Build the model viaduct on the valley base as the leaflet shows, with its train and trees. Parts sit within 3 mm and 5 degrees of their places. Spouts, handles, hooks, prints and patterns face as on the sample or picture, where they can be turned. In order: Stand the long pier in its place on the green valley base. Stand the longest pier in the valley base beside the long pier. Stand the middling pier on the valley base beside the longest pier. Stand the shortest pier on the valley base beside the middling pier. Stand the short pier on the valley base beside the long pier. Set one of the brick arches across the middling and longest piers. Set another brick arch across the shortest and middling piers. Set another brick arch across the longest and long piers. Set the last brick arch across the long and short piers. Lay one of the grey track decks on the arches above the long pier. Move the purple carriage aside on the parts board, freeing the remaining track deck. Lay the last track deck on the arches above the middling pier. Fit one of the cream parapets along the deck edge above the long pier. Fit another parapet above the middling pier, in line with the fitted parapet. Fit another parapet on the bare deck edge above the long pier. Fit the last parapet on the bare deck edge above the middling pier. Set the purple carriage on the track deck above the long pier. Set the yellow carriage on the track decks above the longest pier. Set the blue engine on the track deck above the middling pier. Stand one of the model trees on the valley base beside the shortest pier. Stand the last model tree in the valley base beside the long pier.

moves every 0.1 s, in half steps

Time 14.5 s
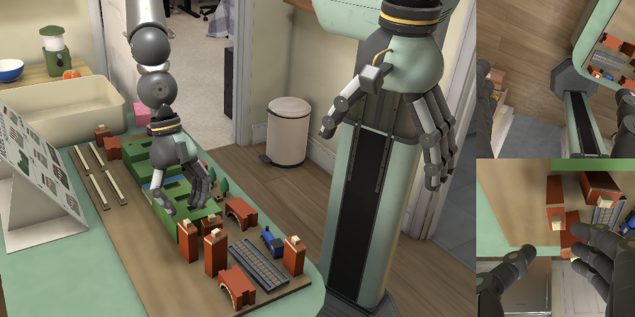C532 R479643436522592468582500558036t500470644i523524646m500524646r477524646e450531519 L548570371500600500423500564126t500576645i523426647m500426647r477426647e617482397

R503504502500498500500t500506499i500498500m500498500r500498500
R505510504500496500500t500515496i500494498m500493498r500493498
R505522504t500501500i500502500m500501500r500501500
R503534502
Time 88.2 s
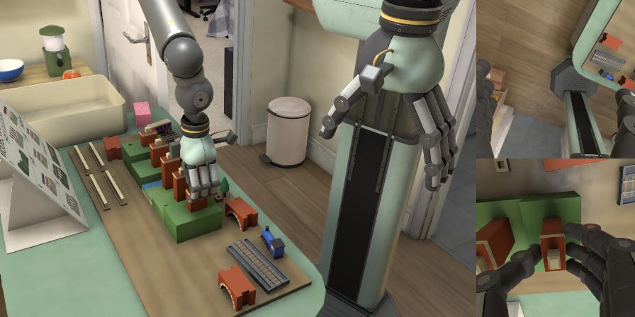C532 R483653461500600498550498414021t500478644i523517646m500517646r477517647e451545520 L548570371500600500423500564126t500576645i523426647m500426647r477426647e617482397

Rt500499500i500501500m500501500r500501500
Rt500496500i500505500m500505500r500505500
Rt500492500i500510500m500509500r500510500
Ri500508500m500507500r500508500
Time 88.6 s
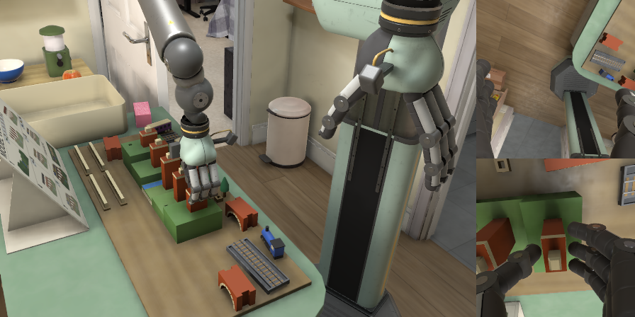C532 R483654462500600498550498414031t500474644i523523647m500523646r477523647e451545520 L548570371500600500423500564126t500576645i523426647m500426647r477426647e617482397

Rt500497500
Ri500501500r500501500
hold
R502492501
R502484501
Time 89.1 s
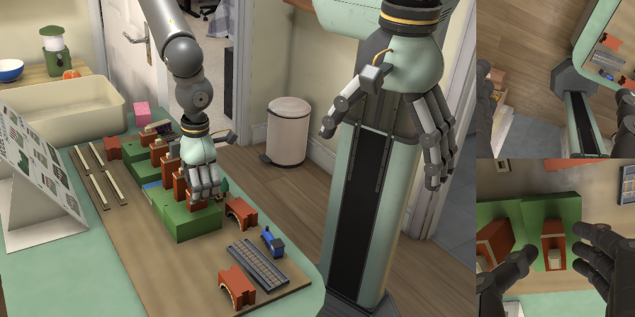C532 R483653462500600498550498414036t500472644i523526647m500525646r477526647e451544520 L548570371500600500423500564126t500576645i523426647m500426647r477426647e617482397

R500472503
R500460503
R502460501
R502472501e499478494
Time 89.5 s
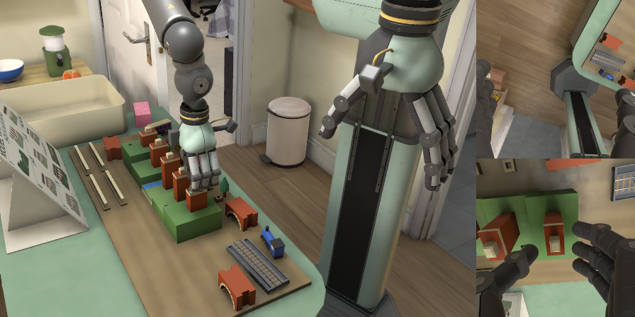C532 R483645462500600497550498414036t500472644i523526647m500525646r477526647e450541521 L548570371500600500423500564126t500576645i523426647m500426647r477426647e617482397

R502484501e500484493
R502492501e501496496
hold
hold
hold
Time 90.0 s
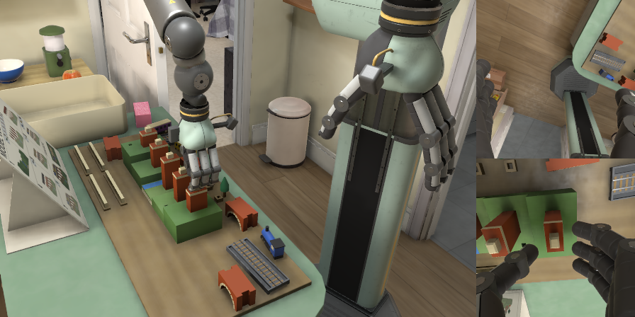C532 R483644462500600498550498414036t500472644i523526647m500525646r477526647e450539521 L548570371500600500423500564126t500576645i523426647m500426647r477426647e617482397

R502490501t500496500i500504500m500505500r500504500
R501482506t500493500i500508500m500508500r500508500
R499480524500498500500t500490500i500511500m500511500r500511500
R498484546t500488500i500512500m500511500r500512500
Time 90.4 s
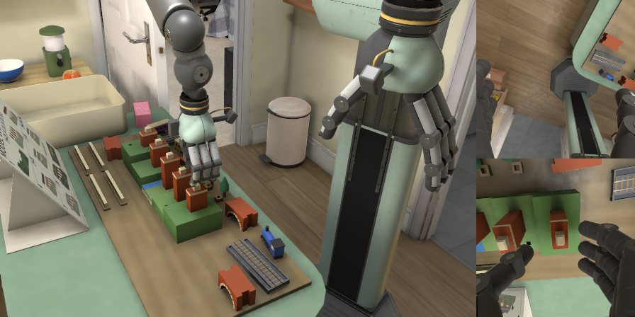C532 R482641465500600498551498414051t500465644i523534647m500534647r477534647e449537523 L548570371500600500423500564126t500576645i523426647m500426647r477426647e617482397

R492490570500496500500t500488500i500512500m500512500r500512500
R490494588502492501500t500487500i500512500m500512500r500512500
R489500600502492501500t500488500i500511500m500512500r500511500
R488506604503492500500m500508500
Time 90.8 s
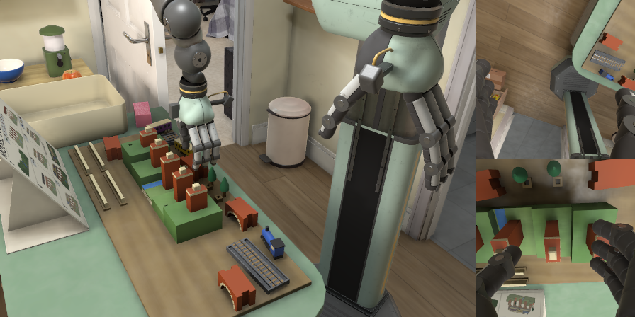C532 R480640484500600498555499417079t500452645i523548647m500548647r477548647e446536540 L548570371500600500423500564126t500576645i523426647m500426647r477426647e617482397

R488516604503492500500e500500596
R488524601502492501500t500497500e507504596
R489536597502492501500e514512591
R491546591503492500500e516514581
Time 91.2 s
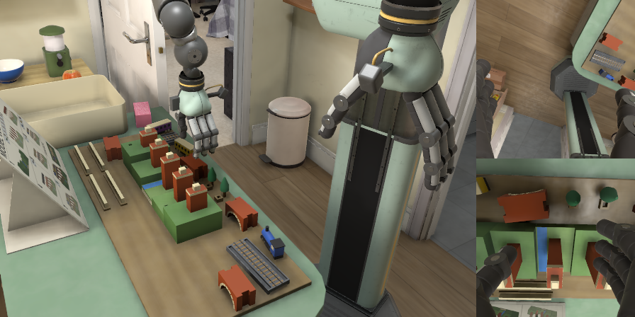C532 R477647506500600500560500420084t500448645i523550647m500550647r477550647e448538561 L548570371500600500423500564126t500576645i523426647m500426647r477426647e617482397

R494552574e515516559
R494554554500496500500e512516540
R496552535e505514519
R500544520
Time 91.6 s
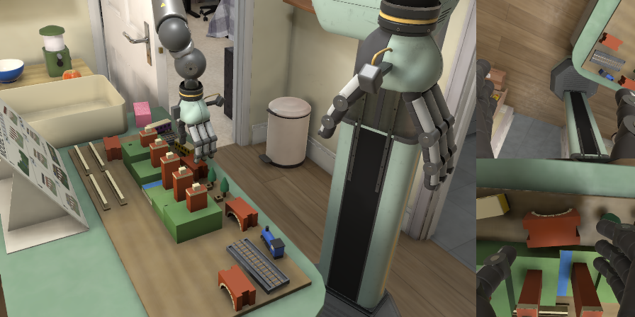C532 R476658516500600500562500422085t500448645i523550647m500550647r477550647e451541571 L548570372500600500423500564126t500576645i523426647m500426647r477426647e617482397

R501530508
R502516504
R502506501
hold
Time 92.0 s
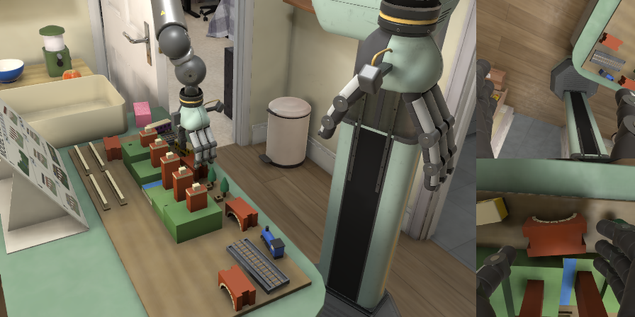C532 R476662517500600500562500422085t500448645i523550647m500550647r477550647e451543571 L548570371500600500423500564126t500576645i523426647m500426647r477426647e617482397

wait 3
R503498500
R504498498
hold
hold
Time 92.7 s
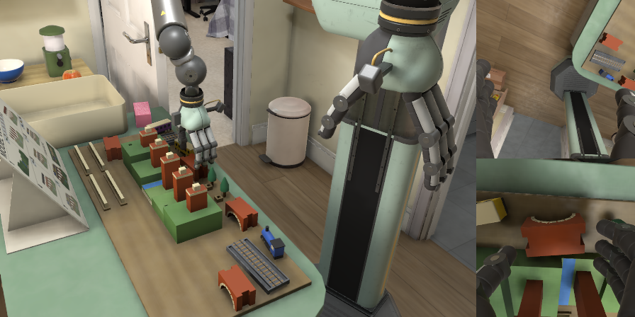C532 R476662517500600500562500422085t500448645i523550647m500550647r477550647e451543570 L548570371500600500423500564126t500576645i523426647m500426647r477426647e617482397

hold
R502502501
R502508501
R502516501
R502524501
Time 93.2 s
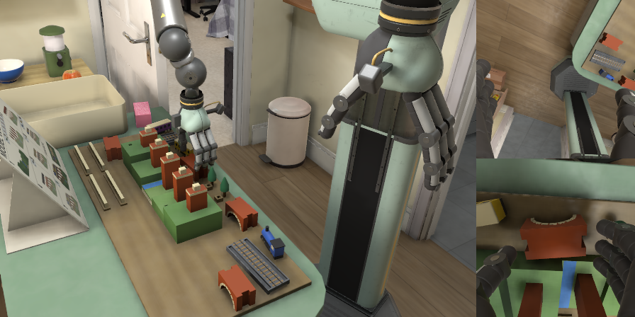C532 R476664517500600500562500422085t500448645i523550647m500550647r477550647e451544569 L548570371500600500423500564126t500576645i523426647m500426647r477426647e617482397

R502526501
R502522501
R502514501
R503508500
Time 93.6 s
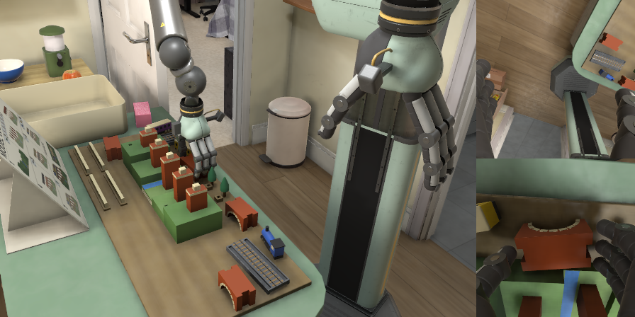C532 R476669517500600500562500422085t500448645i523550647m500550647r477550647e450546567 L548570371500600500423500564126t500576645i523426647m500426647r477426647e617482397

R503504500
R502500501
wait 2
Rt500503500i500499500m500498500r500499500
Rt500507500i500495500m500495500r500496500
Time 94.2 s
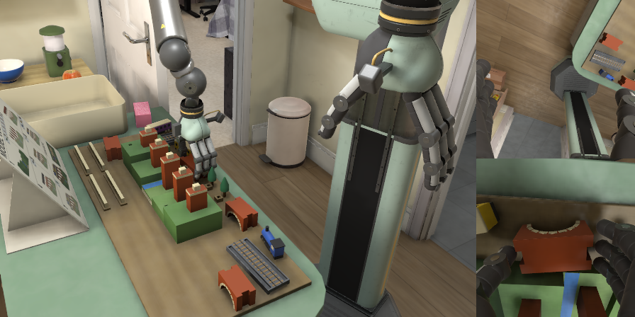C532 R476670517500600500562500422084t500448645i523550647m500550647r477550647e450547567 L548570371500600500423500564126t500576645i523426647m500426647r477426647e617482397

Rt500506500
Ri500495500m500495500r500496500
Ri500495500m500495500r500495500
Ri500495500m500495500
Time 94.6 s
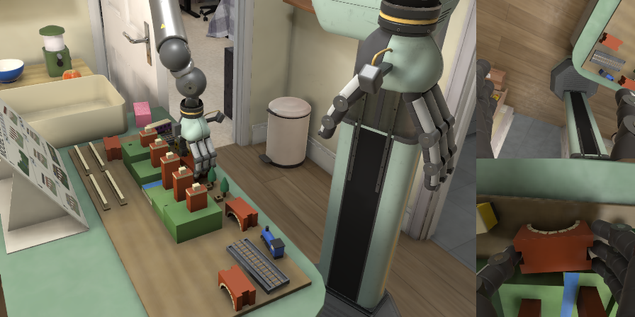C532 R476670517500600500562500422073t500454645i523544647m500544647r477545647e450547567 L548570371500600500423500564126t500576645i523426647m500426647r477426647e617482397

Rt500502500i500495500m500495500r500495500
Rt500503500i500495500m500495500r500495500
Rt500505500i500495500m500495500r500495500
Rt500505500i500500499m500495500r500495500
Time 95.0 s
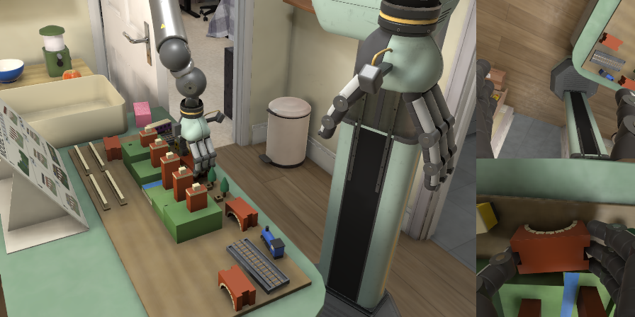C532 R476670517500600500562500422066t500455645i523540647m500539647r477540647e450547567 L548570371500600500423500564126t500576645i523426647m500426647r477426647e617482397

Rt500505500i500501500m500495500r500500499
Rt500501500m500495500r500501500
Rm500495500
Rt500506500i500497500m500498500r500496500
Rt500516498i500492499m500494499r500492499
Rt500525496i500487499m500489498r500487499
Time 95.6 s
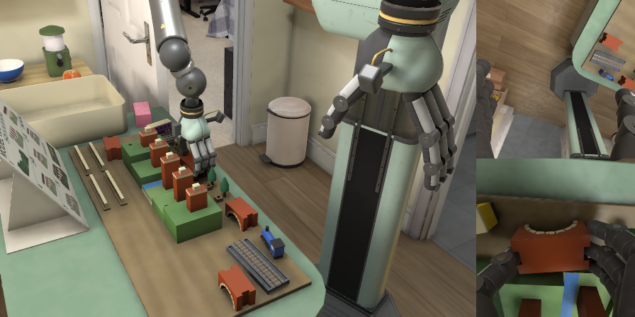C532 R476670517500600500562500422060t500457645i523540647m500535647r477540647e450547567 L548570371500600500423500564126t500576645i523426647m500426647r477426647e617482397

Rt500526495i500487498m500487497r500487498
Rt500526495i500486498m500485497r500485498
Ri500486498
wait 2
R502492501
R502482501
R501466498
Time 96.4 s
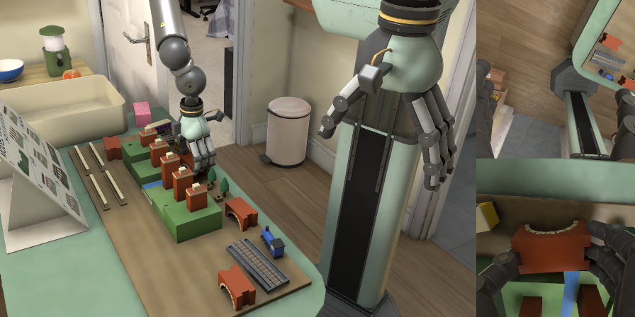C532 R476668517500600500562500422058t500458645i523540646m500534647r477540647e451546568 L548570371500600500423500564126t500576645i523426647m500426647r477426647e617482397

R501450498
R496432495
R493418492
R485408486502504501500e499462514
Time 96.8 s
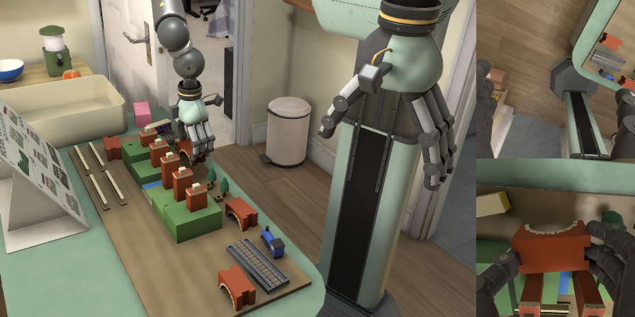C532 R475655516500600500562499422058t500458645i523540646m500534647r477540647e451540573 L548570371500600500423500564126t500576645i523426647m500426647r477426647e617482397

R477406480502506501500e498462506
R469416471500510500500
R463434466501512498500
R460462464501512498500
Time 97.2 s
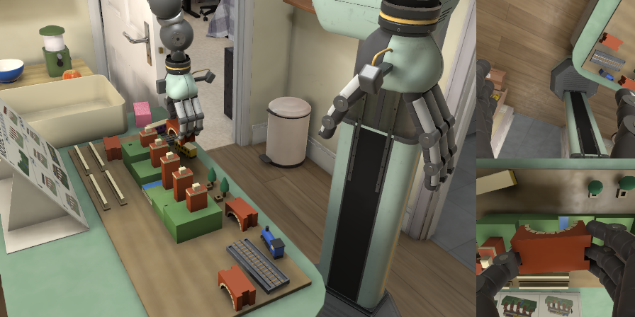C532 R468637510501600500557500418058t500458645i523540646m500534647r477539647e451534575 L548570371500600500423500564126t500576645i523426647m500426647r477426647e617482397

R458484463500512500500
R464502468500510500500
R474512475502506501500
R489514489
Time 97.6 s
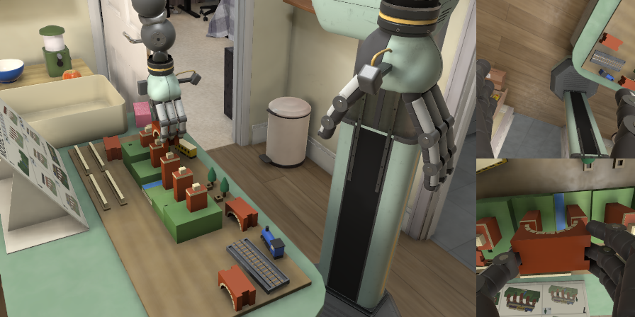C532 R460637503501600501551500414058t500458645i523540646m500534647r477539647e449533568 L548570371500600500423500564126t500576645i523426647m500426647r477426647e617482397

R498510496499502502500
hold
R503500502
hold
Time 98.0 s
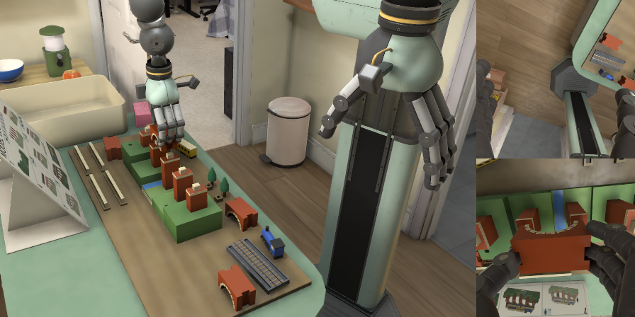C532 R459638502500600500550500413058t500458645i523540646m500534647r477539647e449534568 L548570372500600500423500564126t500576645i523426647m500426647r477426647e617482397

hold
R502502501
R502504501499498502500
R502504501
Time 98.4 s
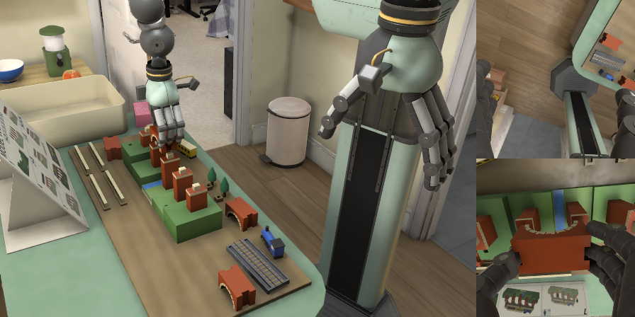C532 R459639502500600500551500414058t500458645i523540646m500534647r477539647e449534568 L548570371500600500423500564126t500576645i523426647m500426647r477426647e617482397

R502502501
R502502501
R503504500
R503504500
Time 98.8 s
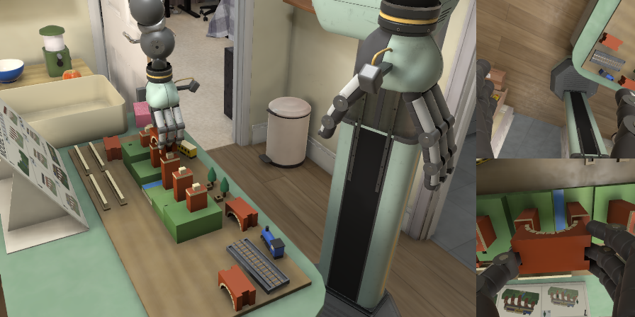C532 R459641502500600500551500414058t500458645i523540646m500534647r477539647e449535568 L548570371500600500423500564126t500576645i523426647m500426647r477426647e617482397

R502504501
R503502502
hold
hold
hold
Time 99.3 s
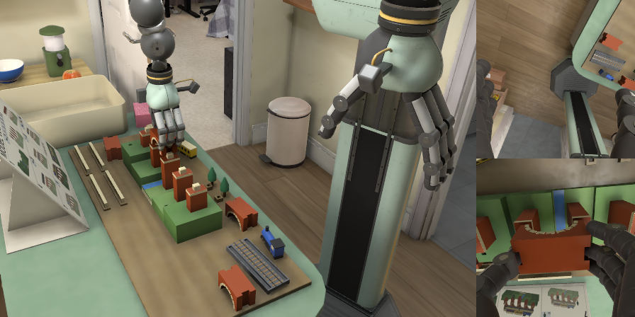C532 R459641502500600500551500414058t500458645i523540646m500534647r477539647e449535567 L548570371500600500423500564126t500576645i523426647m500426647r477426647e617482397

R503504500
R503508500
R502510501
R502508501
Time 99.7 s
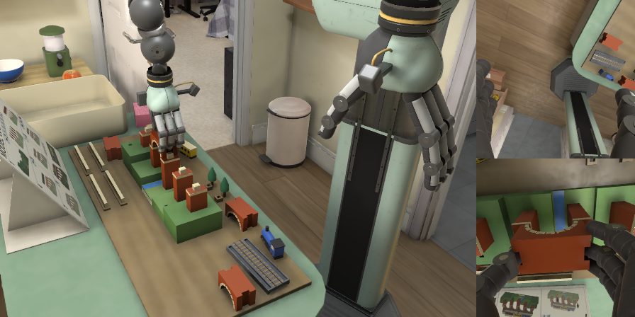C532 R459644502500600500551500414058t500458645i523540646m500534647r477539647e449536567 L548570371500600500423500564126t500576645i523426647m500426647r477426647e617482397

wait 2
R502500501t500520497i500490499m500489498r500489499
Rt500507500i500496500m500496500r500496500
Rt500499500i500501500m500501500r500501500
hold
Ri500501500m500501500r500501500
Rt500499500i500501500m500501500r500501500
Rt500497500i500503500m500503500r500503500
Rt500493500i500507500m500510500r500507500
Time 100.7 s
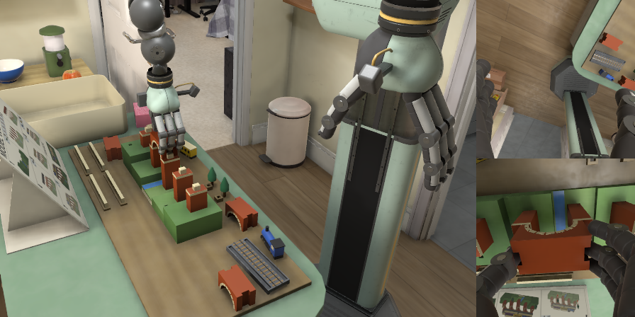C532 R459644502500600500551500414064t500455645i523542647m500537647r477542647e449536567 L548570371500600500423500564126t500576645i523426647m500426647r477426647e617482397

Rt500489500i500509500m500515500r500509500
Rt500487500i500510500m500515500r500510500
Rt500493500
Rt500498500
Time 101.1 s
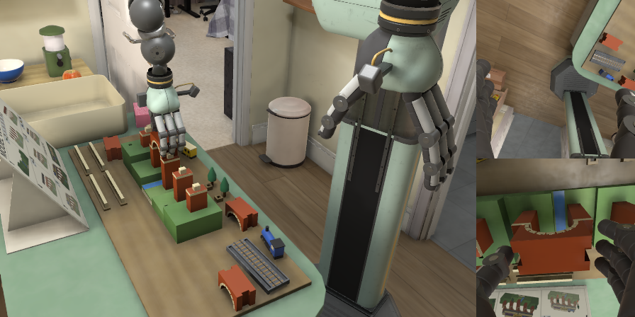C532 R459644502500600500551500414090t500444645i523552647m500552647r477552647e449536567 L548570371500600500423500564126t500576645i523426647m500426647r477426647e617482397

Ri500501500
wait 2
R503492500
R503484500
R502474501e500488497
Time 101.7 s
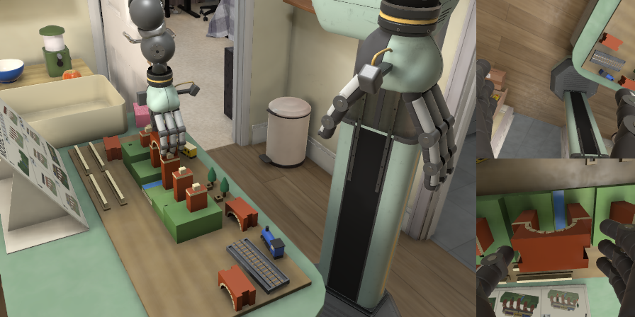C532 R459642502500600500551500414091t500445645i523553647m500554647r477554647e449536567 L548570371500600500423500564126t500576645i523426647m500426647r477426647e617482397

R502470501e500486500
R503474500e500492500
R504484501e498492499
R503492500e498494496
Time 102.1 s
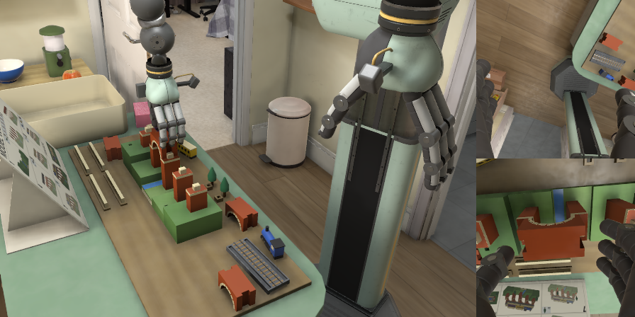C532 R459638502500600500550500414091t500445645i523553647m500554647r477554647e449533568 L548570371500600500423500564126t500576645i523426647m500426647r477426647e617482397

Re498498496
hold
hold
R503488502t500502500i500498500m500499500r500499500
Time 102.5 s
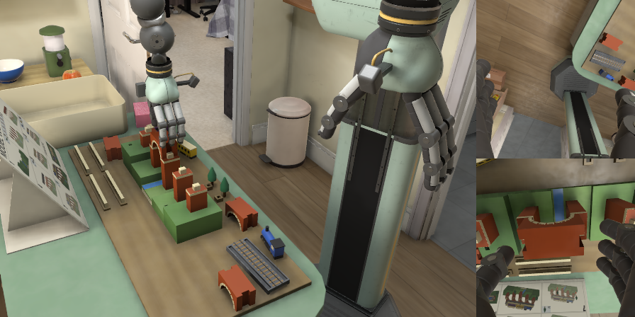C532 R459637502500600500551500414091t500445645i523553647m500554647r477554647e449533568 L548570371500600500423500564126t500576645i523426647m500426647r477426647e617482397

R504480498t500506500i500495500m500495500r500495500
R512480481500494500500t500509500i500492500m500492500r500492500
R522484461500486500500t500511500i500490500m500490500r500490500
R531488443500476500500i500489500m500489500r500489500
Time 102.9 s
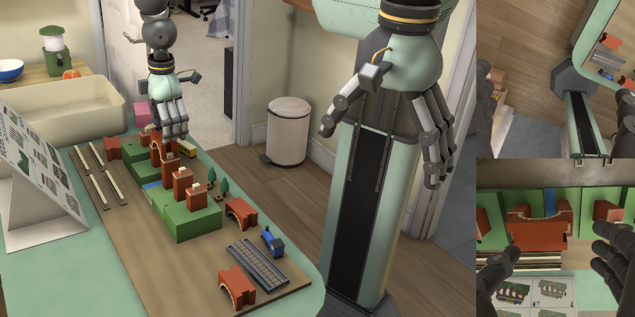C532 R462633497500600499557500418074t500454645i523545647m500545647r477545647e448532564 L548570372500600500423500564126t500576645i523426647m500426647r477426647e617482397

R535494434500470500500t500506500i500489500m500488500r500489500
R539498429500464500500t500505500i500495500m500495500r500495500
R540498428500462500500t500506500i500496500m500495500r500495500
R540500428500462500500t500504500e499494406
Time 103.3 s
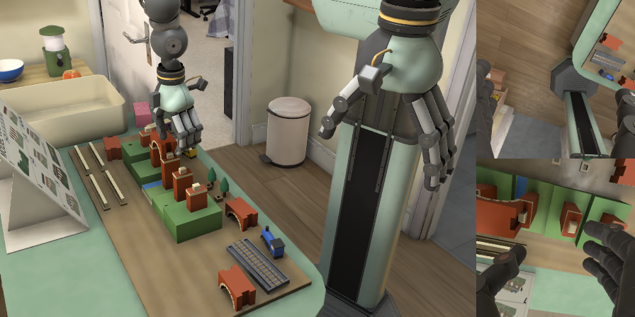C532 R470633481500600500577500436059t500460645i523537647m500537647r477537647e446532547 L548570371500600500423500564126t500576645i523426647m500426647r477426647e617482397

R540502428500464500500t500505500i500498500
R540502428499464502500t500505499i500497499m500497499r500497499
R540504428500462500500t500501500i500499500m500499500r500499500
R540506428500462500500t500501500
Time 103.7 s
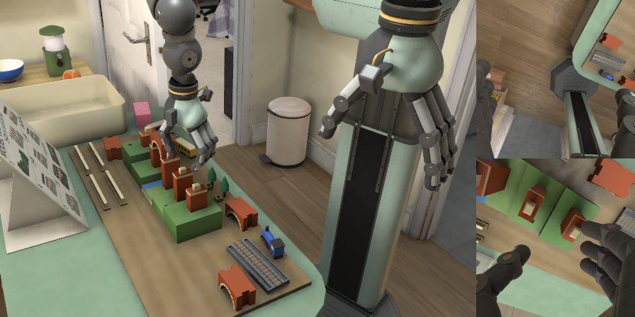C532 R478635465500600500591500460054t500463645i523535646m500534646r477535646e448532527 L548570371500600500423500564126t500576645i523426647m500426647r477426647e617482397

R540508428500464500500m500501500
R540510428498462499500
R538510428498462499500e530500417
R538512428499464502500
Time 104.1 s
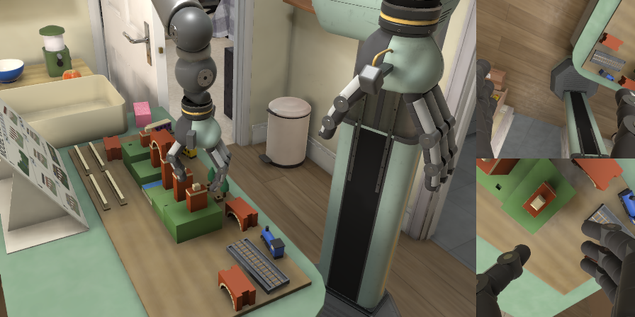C532 R486637449500600500599500487054t500463645i523535647m500535646r477535647e454533509 L548570371500600500423500564126t500576645i523426647m500426647r477426647e617482397

R538514431499464502500
R539518429500462500500
R538522428500462500500
R539526429498464499500
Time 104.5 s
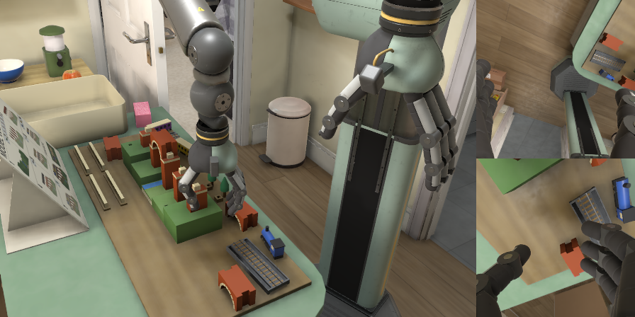C532 R494642433500600501599500515054t500463645i523535647m500535646r477535647e463535493 L548570371500600500423500564126t500576645i523426647m500426647r477426647e617482397

R539528429497464500500
R538534428499464502500
R537540432499464502500
R533546440498468499500
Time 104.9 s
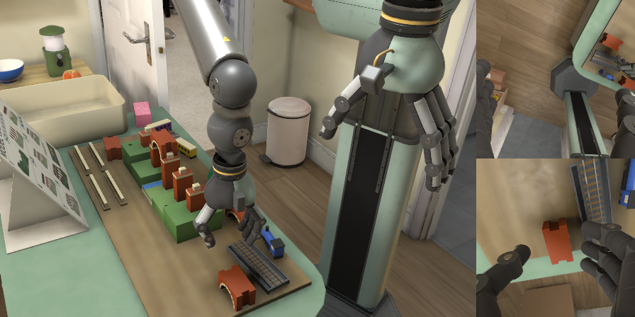C532 R503650417500600500591500541054t500463645i523535647m500535646r477535647e477540478 L548570371500600500423500564126t500576645i523426647m500426647r477426647e617482397

R528550451498474499500
R518548466499484502500
R510544480499492502500
R504530491
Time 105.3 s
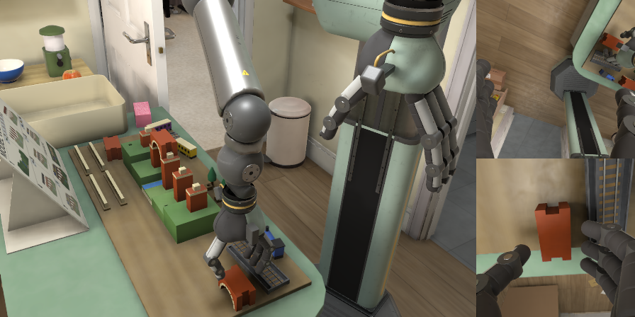C532 R506661409500600501586499551054t500463645i523535647m500535646r477535647e489547471 L548570371500600500423500564126t500576645i523426647m500426647r477426647e617482397

R502518501
R499508504
hold
R500498503
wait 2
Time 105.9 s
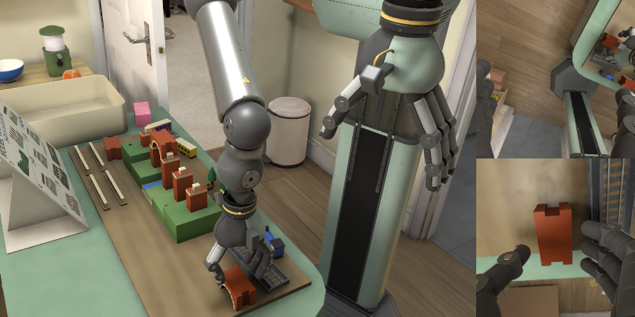C532 R506662409500600500586500551054t500463645i523535647m500535646r477535647e491549471 L548570371500600500423500564126t500576645i523426647m500426647r477426647e617482397

hold
R499498504
R498496506
Re504494498
R499498504
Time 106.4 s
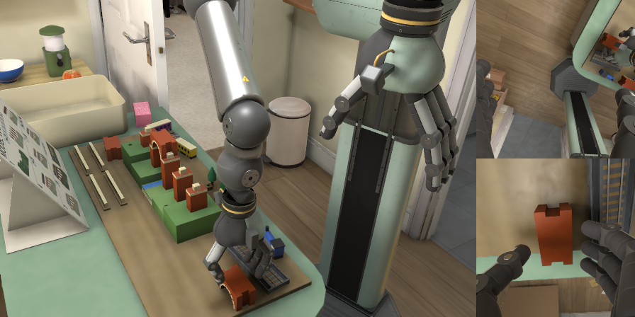C532 R506662409500600500586500550054t500463645i523535647m500535646r477535647e490549471 L548570371500600500423500564126t500576645i523426647m500426647r477426647e617482397

hold
hold
R500504503
R499512502
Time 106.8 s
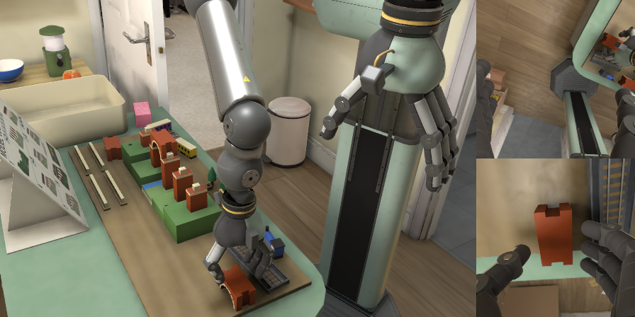C532 R506663409500600500586500550054t500463645i523535647m500535646r477535647e491549470 L548570371500600500423500564126t500576645i523426647m500426647r477426647e617482397

R498520503
R498526503
R500522503
R502514504
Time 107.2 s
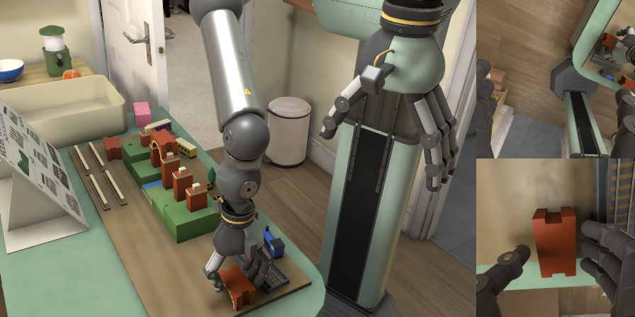C532 R506668409500600500586500551054t500463645i523535647m500535646r477535647e494553470 L548570371500600500423500564126t500576645i523426647m500426647r477426647e617482397

hold
R499500504
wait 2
Rt500502500i500498500m500498500r500498500
Rt500505500i500495500m500495500r500495500
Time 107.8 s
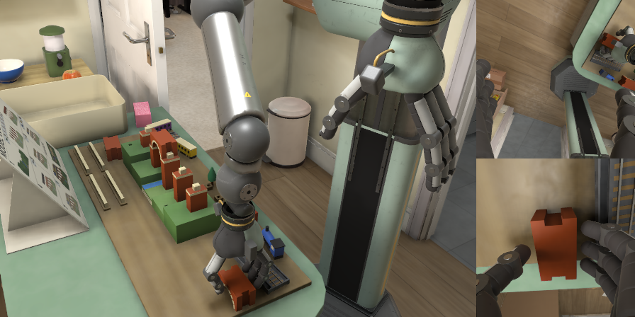C532 R506669409500600500586500551053t500464645i523534647m500535646r477534647e494553470 L548570371500600500423500564126t500576645i523426647m500426647r477426647e617482397

Rr500495500
Rt500505500i500495500m500495500r500495500
Rt500505500i500495500m500495500r500495500
Rt500505500i500495500m500495500r500495500
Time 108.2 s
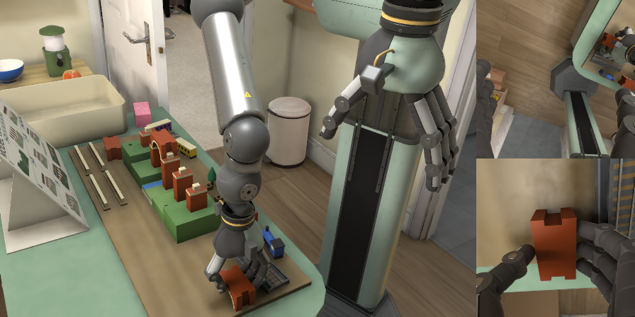C532 R506669409500600500586500551041t500469645i523529647m500529647r477528647e494553470 L548570371500600500423500564126t500576645i523426647m500426647r477426647e617482397

Rt500505500i500495500m500495500r500495500
Rt500500499i500499500m500495500r500499500
Rt500509498i500496499m500497499r500496499
Rt500518495i500492498m500493498r500491498
Rt500525491i500488496m500489496r500488496
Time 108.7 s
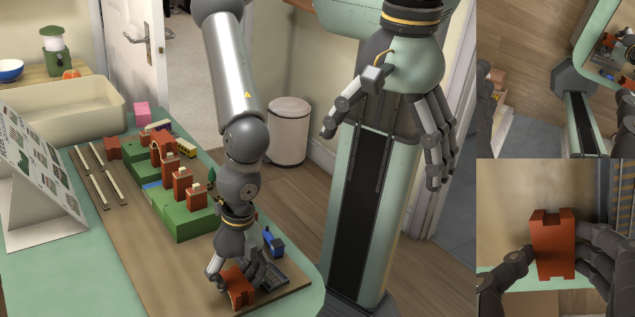C532 R506669409500600500586500550037t500472645i523527647m500526646r477526647e494553470 L548570371500600500423500564126t500576645i523426647m500426647r477426647e617482397

hold
Rt500524492i500487497m500487497r500486497
Rt500523492i500487497r500486497
Rr500486496
R500496503
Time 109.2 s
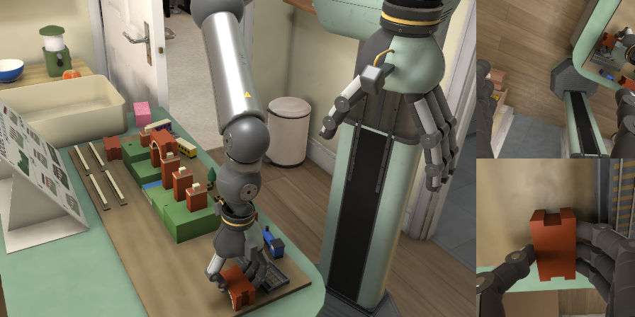C532 R506669409500600500586500551036t500472644i523527646m500526647r477526647e494553470 L548570371500600500423500564126t500576645i523426647m500426647r477426647e617482397

R500490503
R499482504
R497468508
R495452514
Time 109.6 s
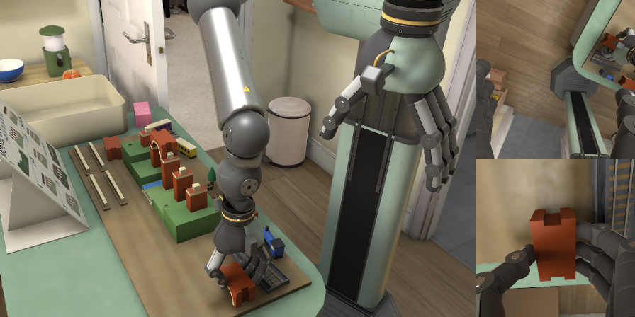C532 R506665410500600500586500551036t500472644i523527646m500526647r477526647e492551471 L548570371500600500423500564126t500576645i523426647m500426647r477426647e617482397

R487438527
R480430543
R472430557
R465432572
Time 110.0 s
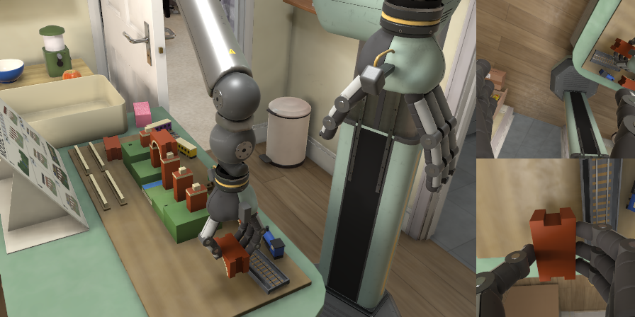C532 R501651418500600500586500550036t500472644i523527646m500526647r477526647e478540477 L548570371500600500423500564126t500576645i523426647m500426647r477426647e617482397

R461440581e431446561
R457446586
R456452587
R456460590501498498500
